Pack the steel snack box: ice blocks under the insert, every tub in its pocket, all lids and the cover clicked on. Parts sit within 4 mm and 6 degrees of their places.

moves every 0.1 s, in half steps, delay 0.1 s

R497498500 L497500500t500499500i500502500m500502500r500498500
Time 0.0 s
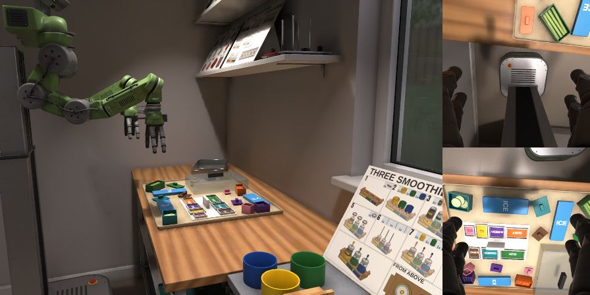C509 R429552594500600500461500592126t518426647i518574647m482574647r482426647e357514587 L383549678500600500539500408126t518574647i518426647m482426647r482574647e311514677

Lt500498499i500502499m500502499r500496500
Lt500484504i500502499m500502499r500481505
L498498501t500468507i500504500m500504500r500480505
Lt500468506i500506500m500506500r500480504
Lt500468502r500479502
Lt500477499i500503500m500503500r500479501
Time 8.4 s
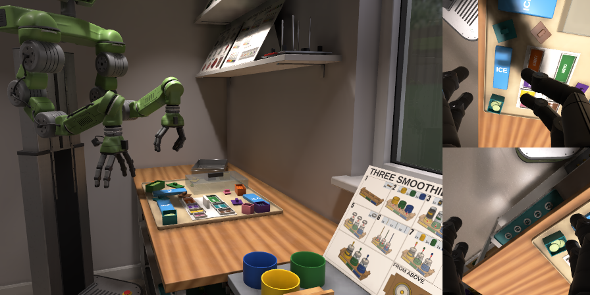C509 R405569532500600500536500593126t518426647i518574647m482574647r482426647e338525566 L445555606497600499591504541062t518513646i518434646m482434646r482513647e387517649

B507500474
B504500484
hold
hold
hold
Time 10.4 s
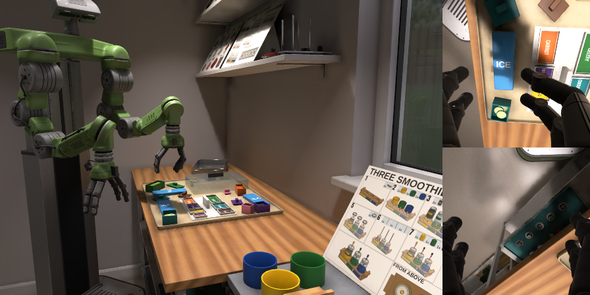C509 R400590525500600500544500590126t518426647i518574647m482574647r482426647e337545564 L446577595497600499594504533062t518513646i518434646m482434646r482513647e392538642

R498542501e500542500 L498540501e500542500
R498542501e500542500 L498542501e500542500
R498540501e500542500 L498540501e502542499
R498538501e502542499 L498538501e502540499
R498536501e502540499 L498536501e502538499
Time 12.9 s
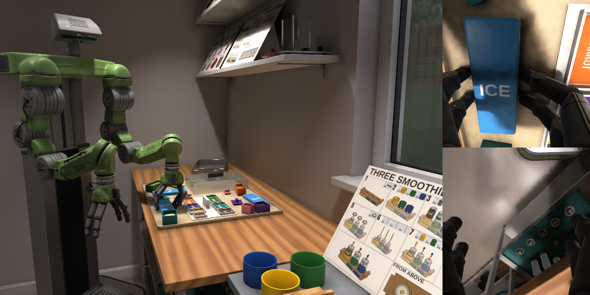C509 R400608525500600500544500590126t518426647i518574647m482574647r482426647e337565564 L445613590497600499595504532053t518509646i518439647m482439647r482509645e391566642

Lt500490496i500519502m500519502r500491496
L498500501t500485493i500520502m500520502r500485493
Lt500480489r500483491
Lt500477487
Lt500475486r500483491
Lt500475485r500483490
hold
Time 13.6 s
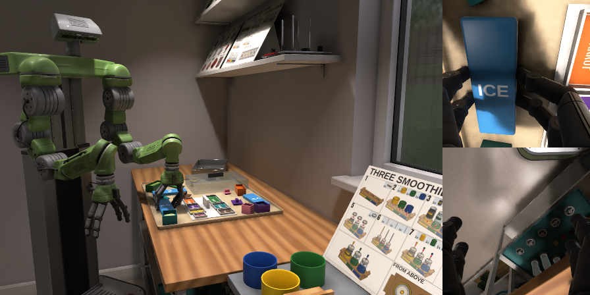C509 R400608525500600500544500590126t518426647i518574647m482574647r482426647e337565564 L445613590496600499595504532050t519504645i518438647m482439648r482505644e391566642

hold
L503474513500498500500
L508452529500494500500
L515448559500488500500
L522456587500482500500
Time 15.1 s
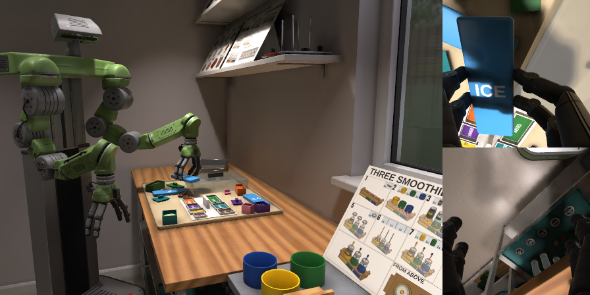C509 R400608525500600500544500590126t518426647i518574647m482574647r482426647e337565564 L460595647497600496574505567050t519501644i518436647m482436647r482503642e389554655

L523482611502478499500
L520482611502478499500
L518486612500478500500
L518490612501478502500
L518496612503478500500
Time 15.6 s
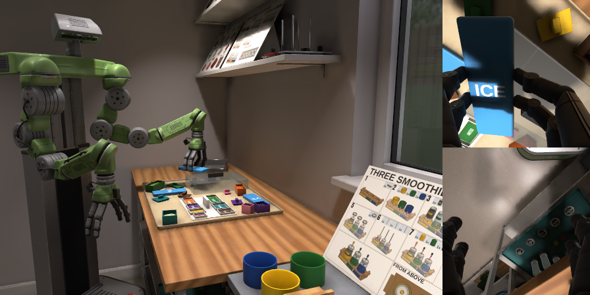C509 R400608525500600500544500590126t518426647i518574647m482574647r482426647e337565564 L466591677497600495559506580050t519501644i518436647m482436647r482503642e397550661

L516502612502478499500
L516508612502476499500
L516510612502476499500
L514512613502476499500e537492555
Re500498500 L513514611502476499500e536492560
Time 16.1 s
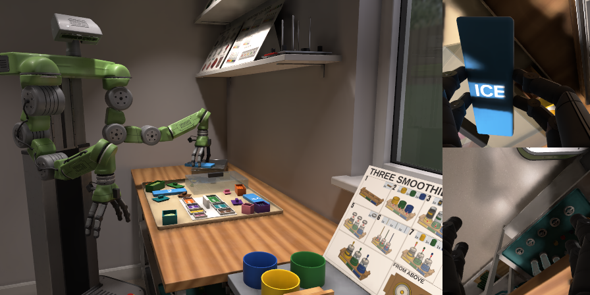C509 R400608525500600500544500590126t518426647i518574647m482574647r482426647e337565564 L472593709497600494539507592050t519501644i518435647m482436647r482503642e410548677

L514514610502478499500
L514514610502478499500
L513512611500476497500
L512512607500476497500
L511512593503480498500
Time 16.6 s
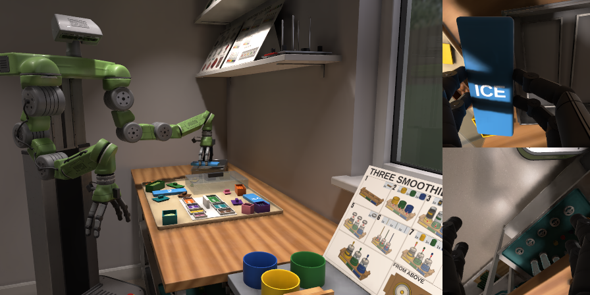C509 R401608525500600500544500590126t518426647i518574647m482574647r482426647e337564564 L476598739498600492519508598050t519501644i518435647m482436647r482502642e420545695

L509510571503484498500
L504504538
L500496513
L497496500502498499500
L497496500
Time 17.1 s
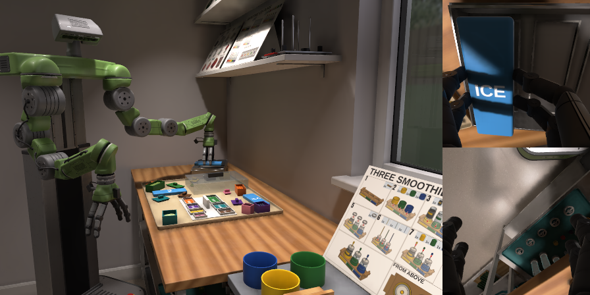C509 R401608525500600500544500590126t518426647i518574647m482574647r482426647e337564564 L478600751499600493510507599050t519501644i518435647m482436647r482502642e423542702

hold
L498498501499500498500
L498502501495502496500
L500508503488502494500
L500518503484502492500
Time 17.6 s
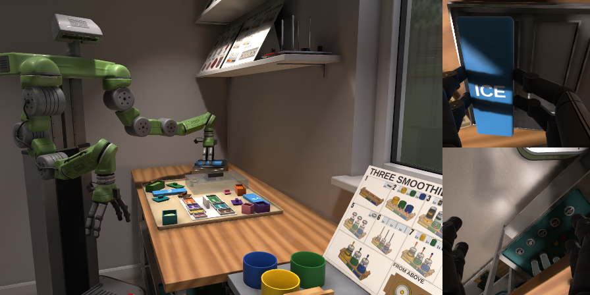C509 R401608525500600500544500590126t518426647i518574647m482574647r482426647e337564564 L478600751500600492510508599050t519501644i518435647m482436647r482502642e423542702

L501524502483500491500
L499526498
L499524496496500498500
L498518494
L498512494
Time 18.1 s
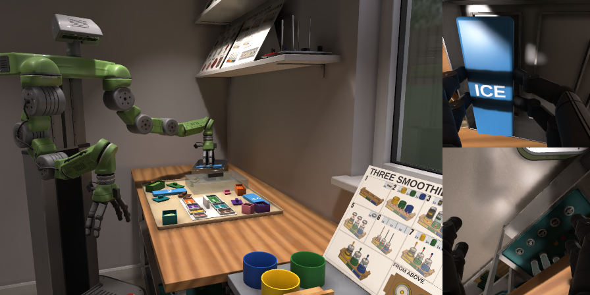C509 R401608525500600500544500590126t518426647i518574647m482574647r482426647e337564564 L479607751504598481511519598050t519501644i518435647m482436647r482502642e423542707

L498514497
L497518500
L492510506
L489502511
L489502506506500501500t499504501r500501502
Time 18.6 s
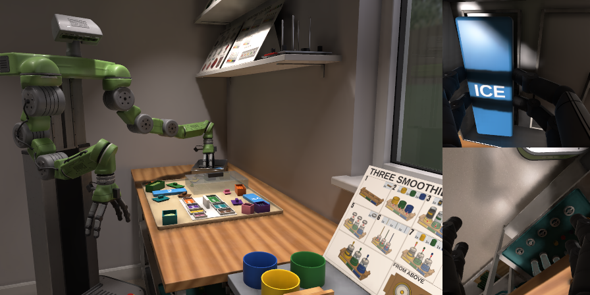C509 R401608525500600500544500590126t518426647i518574647m482574647r482426647e337564564 L478611752504598481511518598050t519501643i518435647m482436647r482502642e423544707

L496500501511500504500t499505502r500501503
L498500497515500506500t499507502r500502503
L500502500518502507500t499503501r500498500
L501504502515502506500t499498500r500492497
L502504503t500492498r500487493
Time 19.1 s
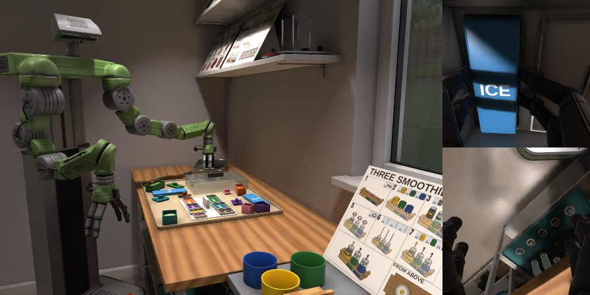C509 R400608524500600500544500590126t518426647i518574647m482574647r482426647e337564564 L478612750500600491511509599052t518509646i518441648m482441648r482508646e423547702

L502504503504500502500
Lt501493496r500493496
Lt502489494r500490494
Lt502486492r500486493
Lt501497495i500494500m500494500r500497496
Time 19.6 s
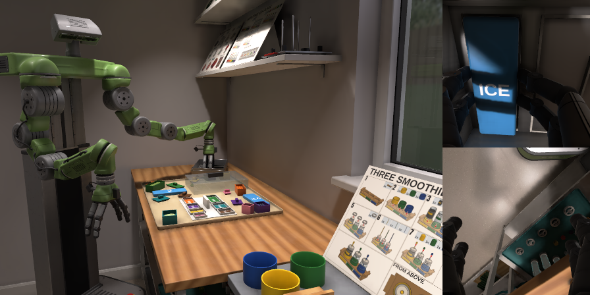C509 R400608525500600500544500590126t518426647i518574647m482574647r482426647e337564564 L478612751499600494510506599051t518507645i518440648m482440648r482507644e423548701

Lt500502496i500494500m500494500r500502497
L498500501t499508498i500494500m500494500r500507499
Lt498514503i500495500m500495500r500512502
Lt499507504i500498500m500498500r500506503
Lt500500503i500502500m500502500r500501502
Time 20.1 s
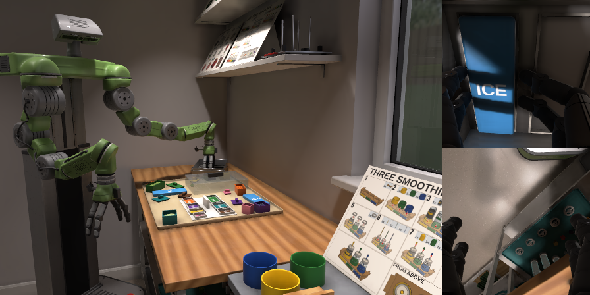C509 R401608525500600500544500590126t518426647i518574647m482574647r482426647e337564564 L478613751499600494510506599065t518513642i518431648m482432648r482512642e423547702

Lt501496503i500504500m500504500r500498502
Lt501496502
Lt500499501i500501499
L497500500r500499501
Lt500502500
Lt500503499m500501499
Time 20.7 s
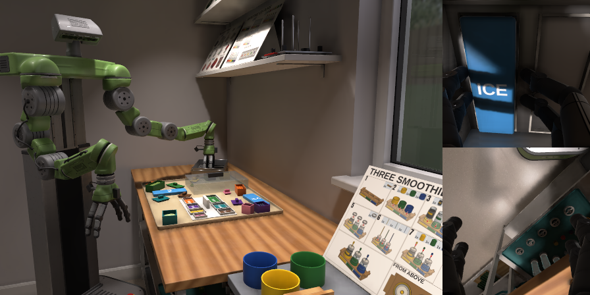C509 R400608525500600500544500590126t518426647i518574647m482574647r482426647e337564564 L478612751499600494510506599061t518512646i518434647m482434647r482513646e423547702

Lt500504499
hold
L499496498t500500501
L499490498t500498501
L497474500t500497502r500501500
L497458500t500498500m500499500
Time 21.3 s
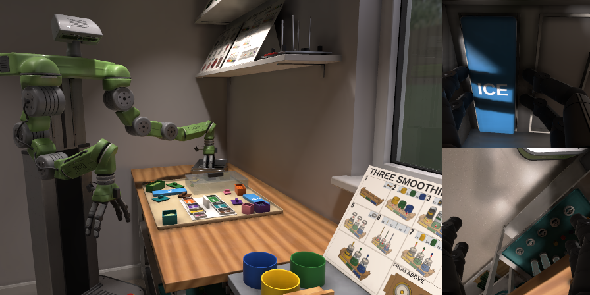C509 R401608525500600500544500590126t518426647i518574647m482574647r482426647e337564564 L478611751499600494510506599063t518513646i518434647m482435647r482512646e423547701

L497460500
Lt500501500
L499494498t500501500
L499498498r500500501
hold
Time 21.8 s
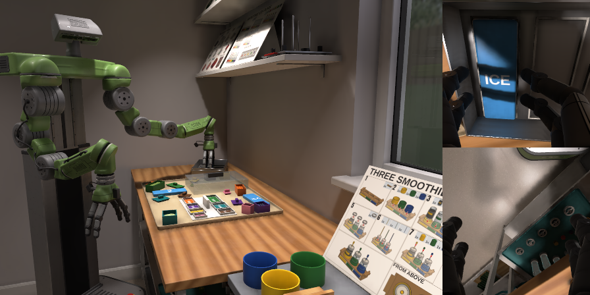C509 R400608525500600500544500590126t518426647i518574647m482574647r482426647e337564564 L478605751499600494510506599062t518513647i518434647m482434646r482513646e423545701

Lt500505500i500503500m500503500r500505500
Lt500520500i500514502m500515502r500511500
Lt500529503i500520503m500520503r500519504
Lt500531502i500520502m500520502r500519503
Lt500528499i500520500m500520500r500520502
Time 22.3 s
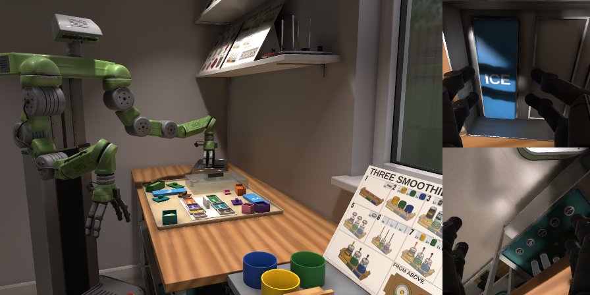C509 R400608525500600500544500590126t518426647i518574647m482574647r482426647e337564564 L478605751499600494510506599069t518530648i518445648m482446648r482523648e423545701

Lt500523498i500520499m500520499r500520500
Lt500517498i500518499m500517499r500520499
Lt500511499i500516499m500515499r500520498
Li500514499m500514499r500519497
Li500514499m500513499
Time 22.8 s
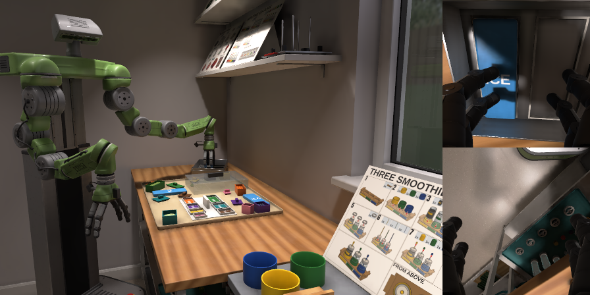C509 R401608525500600500544500590126t518426647i518574647m482574647r482426647e337564564 L478605751499600494510506599075t518566647i518475648m482475648r482556649e423545701

Lt500501500i500510499m500510499r500507498
Li500506499
hold
hold
hold
hold
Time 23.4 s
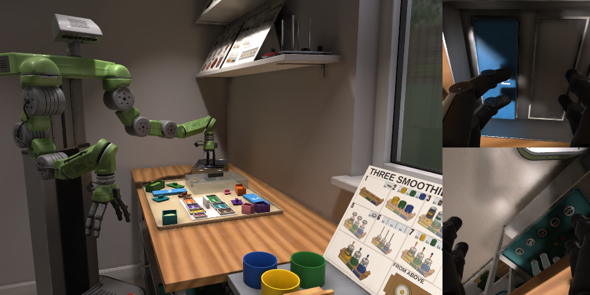C509 R401608525500600500544500590126t518426647i518574647m482574647r482426647e337564564 L478605751499600494510506599065t518568647i518487647m482487647r482566647e423545701

L498496497
hold
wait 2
L502474486500504500500
L508452468502510499500
L519450440502518499500
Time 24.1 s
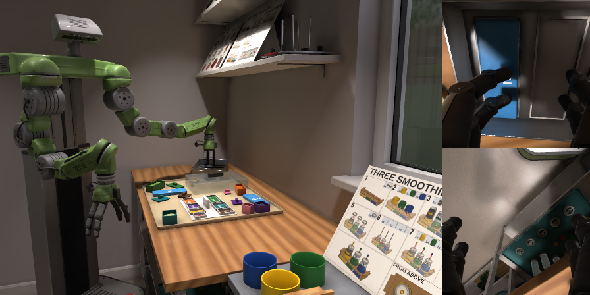C509 R401608525500600500544500590126t518426647i518574647m482574647r482426647e337564564 L479603750499600494511506599065t518568647i518487647m482487647r482566647e423545701

L527462411503526500500
L533476396503532500500
L535486392502534499500
L535490392500532500500
L535490392500532500500
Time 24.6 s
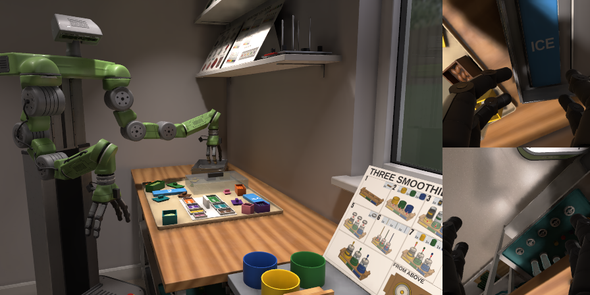C509 R401608525500600500544500590126t518426647i518574647m482574647r482426647e337564564 L486595728499600497535503594065t518568647i518487647m482487647r482566646e423546688

L535488395502532499500
L535490395502534499500
L534490393502534499500
L534488393500532497500
L534490393500532497500
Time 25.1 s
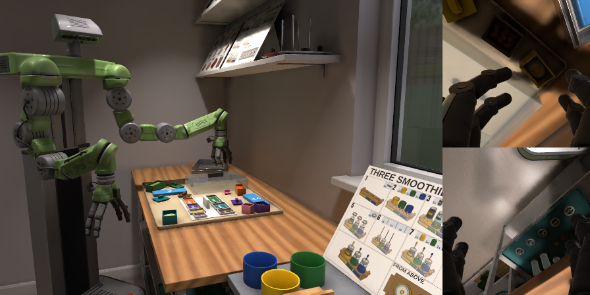C509 R401608525500600500544500590126t518426647i518574647m482574647r482426647e337564564 L497592696499600500564500577065t518568647i518487647m482487647r482566646e427546672

L534490393500532497500
L535492395500532497500
L535492395500532497500
L535496395500532497500
L533500396500532497500
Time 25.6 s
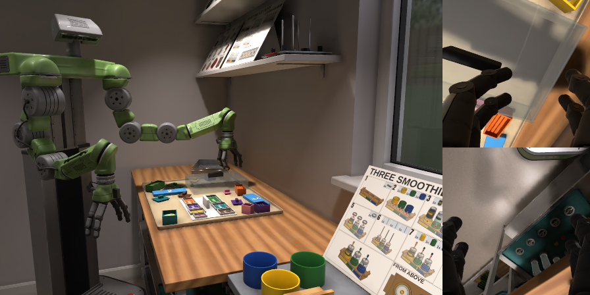C509 R401608525500600500544500590126t518426647i518574647m482574647r482426647e337564564 L508590668501600501584498555065t518568647i518487647m482487647r482566646e432544660

L528502412500528497500
L521502433500520497500
L509500463499512496500
L500498487
L497498500499500498500
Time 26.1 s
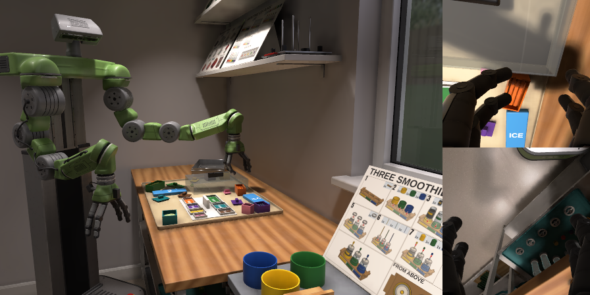C509 R401608525500600500544500590126t518426647i518574647m482574647r482426647e337564564 L514591650503600502593497538065t518568647i518487647m482487647r482566646e436543653

hold
B501499500
B506494499
B515484498
L499498496 B525473498
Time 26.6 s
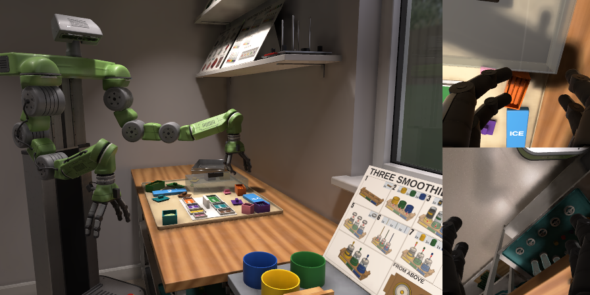C509 R401608523500600499544501590126t518426647i518574647m482574647r482426647e338564560 L514591649504600501593496538065t518568647i518487647m482487647r482566646e437544649

B534464497
B539459496
B539459496
B535462497
B529469497
